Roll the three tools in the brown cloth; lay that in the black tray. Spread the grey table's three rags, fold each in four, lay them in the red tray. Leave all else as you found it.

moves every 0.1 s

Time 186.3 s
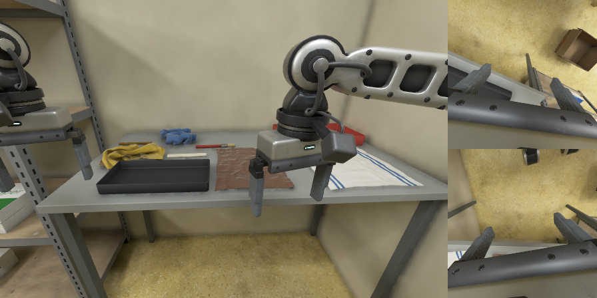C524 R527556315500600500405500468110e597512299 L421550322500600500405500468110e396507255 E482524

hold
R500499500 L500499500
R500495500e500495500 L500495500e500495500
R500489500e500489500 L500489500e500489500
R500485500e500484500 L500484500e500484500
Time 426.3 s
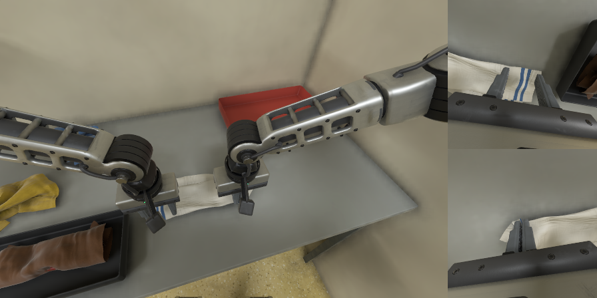C549 R509615306500600500403500474003e575531304 L462615296499600499404499473048e397531289 E500549

hold
hold
R500502501 L501504501
R500504502 L502508503
R501506503 L503512504500500499500
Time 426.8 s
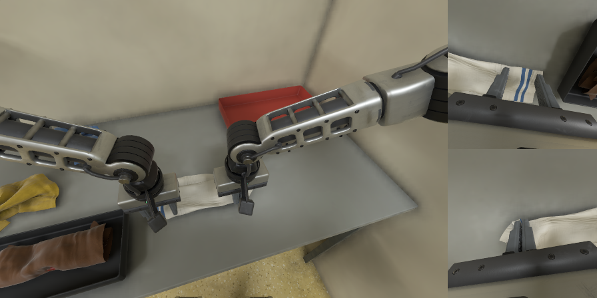C549 R509616306500600500403500474003e575531305 L462616297499600499404499473048e397532289 E500549

R501506503 L503513505501500499497
R501505503 L502512505501500499500
R500504503 L502510504
R500503502
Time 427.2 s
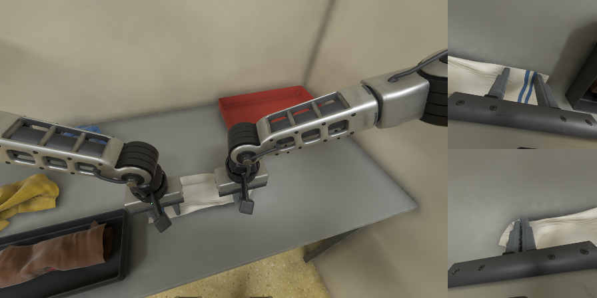C549 R509618308500600500403500474003e574532305 L463621299501600500404501473045e399535290 E500549

L501504501
hold
R500500500
hold
hold
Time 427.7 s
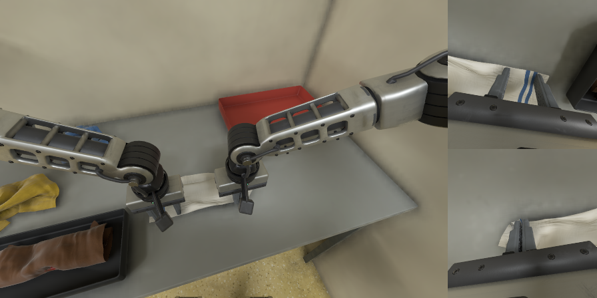C549 R509619308500600500403500474003e574533305 L464621299500600500404500473045e399535291 E500549

hold
L500503500500500499497
L501503500500500499490
L502503500500500499495
L502503500499500499496
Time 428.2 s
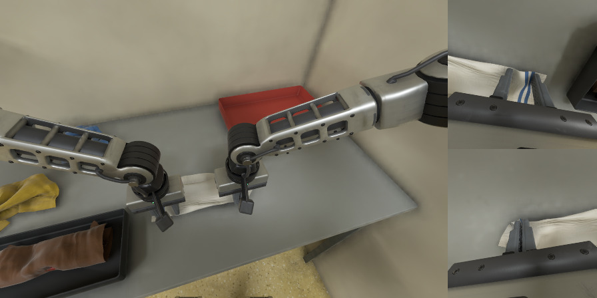C549 R509618308500600500403500474003e574533305 L464621299500600501404501473036e399535291 E500549

hold
L501503500500500500493
L501503500500500500500
L501503500499500500494
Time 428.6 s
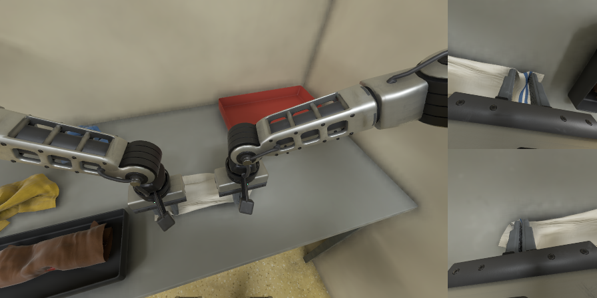C549 R509618308500600500403500474003e574533305 L464621300500600501404501473026e400535291 E500549

L501503500
L501503500500500499494
hold
L501503499500500500494
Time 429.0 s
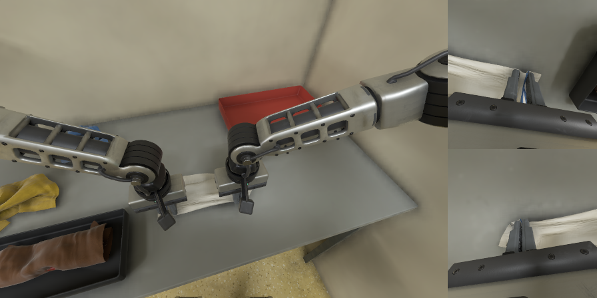C549 R509618308500600500403500474003e574533305 L465621300501600501404501473015e400535291 E500549

hold
L502503500499500500494
hold
L501503500499500500494
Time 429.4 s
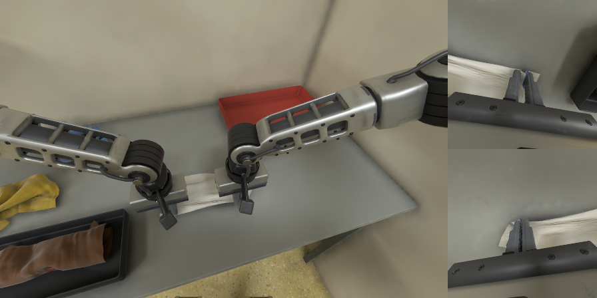C549 R509618308500600500403500474003e574533305 L466621300501600501404501473011e401535292 E500549

L501503499500500500494
L500503499500500500495
L500503499
hold
hold
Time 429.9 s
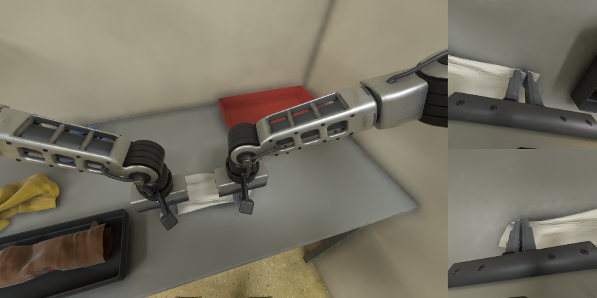C549 R509618308500600500403500474003e574533305 L466621300500600501404501473011e401535292 E500549

R500494501 L500495499e499495500
R500487501 L500487499e499489500
R499482501 L499479500
R499480501 L499475500
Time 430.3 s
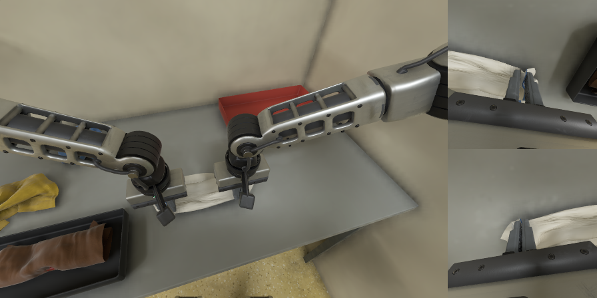C549 R509612308500600500403500474003e575530304 L466614300501600501404501473011e400531291 E500549

R500478502e502484499 L500474500499501501500
R500478502 L500474500
R500481502 L500477500
R499485501 L500481500
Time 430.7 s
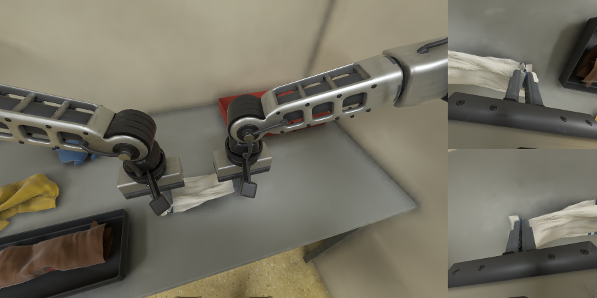C549 R509604309500600500403500474003e576524304 L466604300500600500403500474011e399525290 E500549

R499492500 L500489500
R500497500
hold
hold
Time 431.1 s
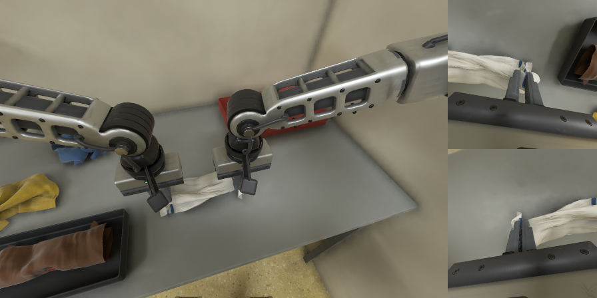C549 R509603309500600500403500474003e577523304 L466602300500600500403500474011e398524290 E500549

hold
hold
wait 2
R500492502502500500500 L501496502500499500500
R499483503503500500500 L502491504501497499500
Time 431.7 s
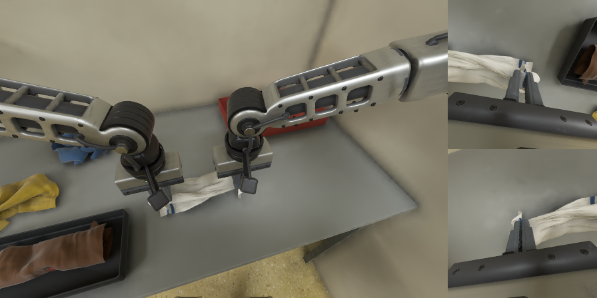C549 R509600310500600502404500474003e577522304 L466601300500600500404500473011e398524290 E500549

R499476505504500501500 L503486505501496498500
R498474505504500501500 L503485505501496497500
R498472506505500501500 L503485506500496497500
R498472507505500501500 L503486506500495498510
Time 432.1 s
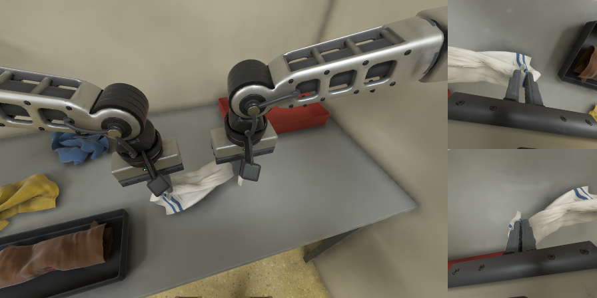C549 R508589312498600509403501474003e578516302 L467595302504600501406504467011e397521288 E500549

R498474507505500502500 L503487505500495498500
R499476507506500502500 L502488505501494498518
R498476507506500501500 L501489505500493497500
R498476508506500501500 L501490505500492497513
